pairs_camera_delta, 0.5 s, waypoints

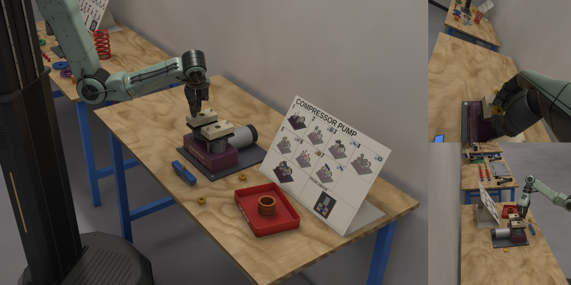R -69 -113 1836, 1 85 53, 8 -53 85, 18, tips 20 39 148, 31 76 150, 8 76 149, -14 52 67. Base. Camera 1103, -1 -84 -54

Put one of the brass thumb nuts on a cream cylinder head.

position x=-9 y=-10 z=+25 rotation rx=+0.5 ry=-2.1 rz=-1.0 grip=-15 thumb thumb_x=+0 thumb_y=+15 thumb_z=-4 index index_x=-1 index_y=-9 index_z=-3 middle middle_x=+0 middle_y=-7 middle_z=-3 ring ring_x=+0 ring_y=+0 ring_z=+0 | base forward=+0 left=+0 turn_left=+0.0
